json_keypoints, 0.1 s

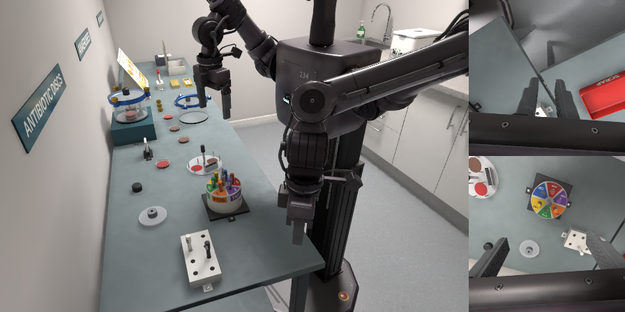R 399 -44 361, 0 0 -100, -19 98 0, 103. L 413 360 223, 1 0 -100, 70 71 0, 21. Base. Camera 732 690 695, -40 -75 -53, -87 49 -4
{"right": {"points": [399.5, -43.6, 480.8, 410.7, -104.6, 361.0, 387.2, 16.2, 360.5]}, "left": {"points": [412.7, 359.7, 342.5, 427.9, 374.3, 222.6, 398.8, 344.9, 222.5]}, "base": [0.0, 0.0, 0.000]}

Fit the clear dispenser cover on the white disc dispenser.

{"right": {"points": [430.9, -52.2, 441.2, 444.4, -91.0, 321.0, 416.0, -13.0, 321.3]}, "left": {"points": [413.3, 359.6, 342.7, 428.5, 374.2, 222.7, 399.4, 344.9, 222.6]}, "base": [0.1, 0.0, 0.001]}
